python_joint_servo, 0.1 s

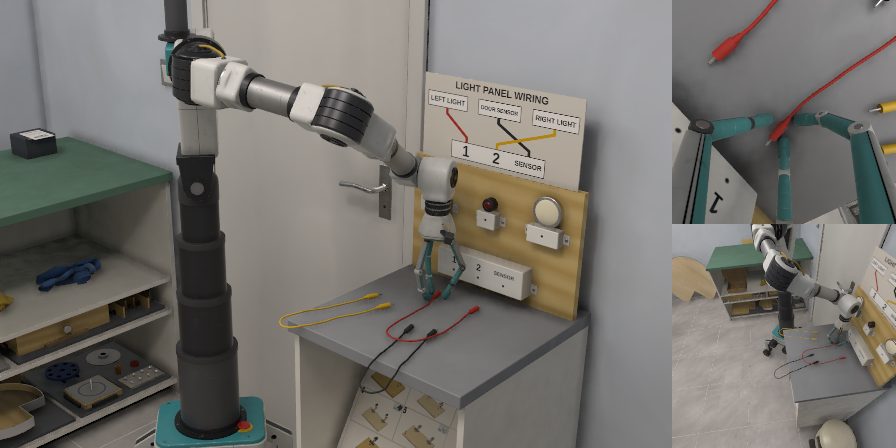R joints 87 46 -121 101 80 -58 -98, 550 -264 12, 0 0 -100, -92 40 0, 30, tips 0 -23 200, 18 11 200, -17 10 200. Torso joints 500. Base. Camera 101 -2185 927, 10 93 -35, 99 -11 0
arm.servo_j([1.514, 0.807, -2.106, 1.761, 1.392, -1.020, -1.709])
arm.gripper.move(0.030)
arm.move_thumb(0.000, -0.023, 0.200)
arm.move_index(0.018, 0.011, 0.200)
arm.move_middle(-0.017, 0.010, 0.200)
torso.move(0.500)
base.move(0.000, 0.000, 0.000)

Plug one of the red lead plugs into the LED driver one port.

arm.servo_j([1.511, 0.806, -2.106, 1.759, 1.393, -1.018, -1.704])
arm.gripper.move(0.015)
arm.move_thumb(0.000, -0.015, 0.197)
arm.move_index(0.009, 0.006, 0.197)
arm.move_middle(-0.009, 0.005, 0.197)
